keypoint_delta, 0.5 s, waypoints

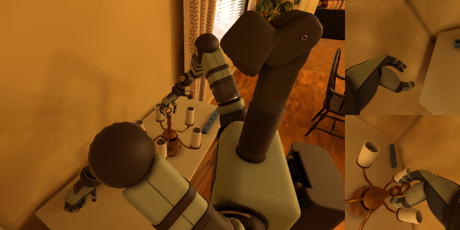R -32 581 800, 0 100 -1, -96 0 -27, 44, tips 12 11 104, 20 67 105, 6 68 105, -9 34 55. L -285 551 287, 0 100 -1, 87 1 49, 38, tips 13 -14 104, 20 -64 105, 5 -65 105, -8 -34 55. Base. Camera 1642, -1 60 80, 100 2 0

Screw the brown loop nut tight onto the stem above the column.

R498500499452501546549500456t500500500i500500500m500500500r500500500 L498501499497499498505499502t500500500i500500500m500500500r500500500
